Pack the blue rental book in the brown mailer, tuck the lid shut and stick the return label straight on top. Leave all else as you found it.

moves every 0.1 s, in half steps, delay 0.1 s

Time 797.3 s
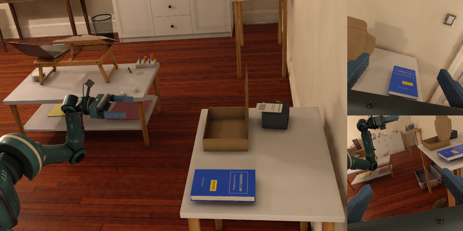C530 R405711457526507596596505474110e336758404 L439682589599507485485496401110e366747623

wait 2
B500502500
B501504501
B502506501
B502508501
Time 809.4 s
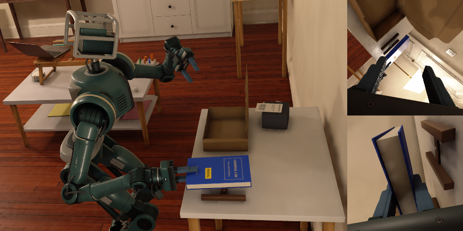C530 R493741567600499505501600504026e366762576 L500704687540543419551416481059e462738777

R483442561514458499500e501470464
R491454565514458497500e522496482
R497462568516458499500e533506485
R501466568516458501500e543506483
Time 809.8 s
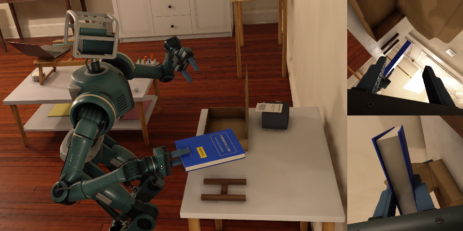C530 R489730581592500539495599514026e370757568 L500704687540543419551416481059e462738778

R507472569516458501500e552502480
R515474567516458501500e562498477 L498500498
R527478566514458505500e578496474 L499504482500496500500
R539484565511458507500 L501506462500492498500
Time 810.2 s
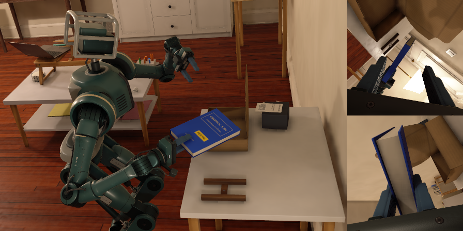C530 R492725597574498567484597520026e385755561 L500704686540543419551416481059e463738776

R553490562511458507500 L503510442498490496500
R561494561511460507500 L500512430498488494500
R566494559511460509500 L500514426498488494500
R568494560513458509500 L500512426498486494500
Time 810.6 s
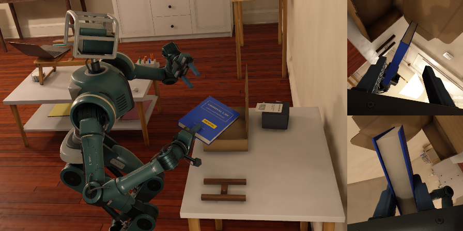C530 R504724611548499588469593518026e411751559 L500707673548541422549414485059e470739765

R567492562513458509500e638500559 L500512428498486496500
R564492559511462509500 L499510432498488496500
R551492546509470507500 L500510448498490496500
R534492531510480503500 L499506464498494496500
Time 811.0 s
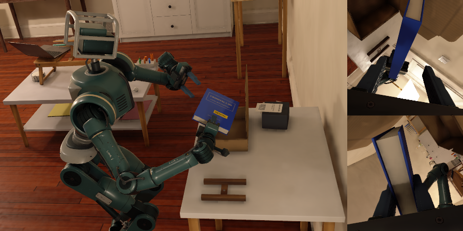C530 R518723623517497598456589510026e439748571 L501710657557538427547412491059e475740750

R515492515508490501500 L497502482500496498500
R504494506 L498500494
hold
hold
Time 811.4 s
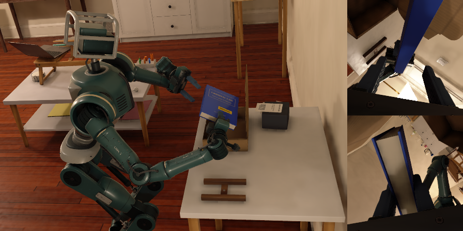C530 R521723627511496599454588509026e443747574 L501710653559537428546412493059e475740747

R500496498506500498500
R500494498508500499500
L506504496500500500496
L515510489
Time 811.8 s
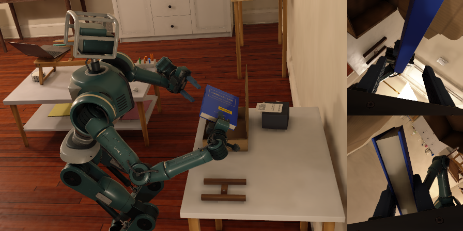C530 R521723626511494599454588510026e443747574 L501710653559537428546412493059e475741747

L524516482500502500493
L532518478
L534520479500500498497
L534522477
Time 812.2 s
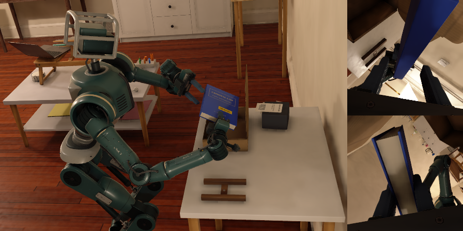C530 R521723626511494599454588510026e443747574 L507714649559537428546412492048e475742745

L530518478
L525514484
L515510489
L504504496500502500500
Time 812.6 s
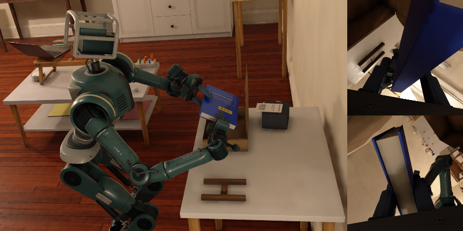C530 R521723626511494599454588510026e443747574 L513718645559537428546411492048e474744743

L500500500500502500497
hold
L500498500500500500467
hold
